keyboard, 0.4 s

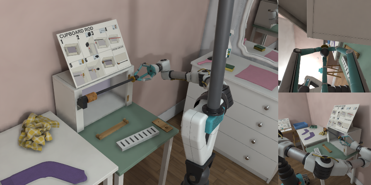R 40 887 1542, -68 -3 -73, 27 92 -29, 25, tips 0 -18 198, 15 10 198, -18 11 198. Base. Camera 1133, 4 54 84, 100 -7 0

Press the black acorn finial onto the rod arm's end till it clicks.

> d5 r1 w9 z7
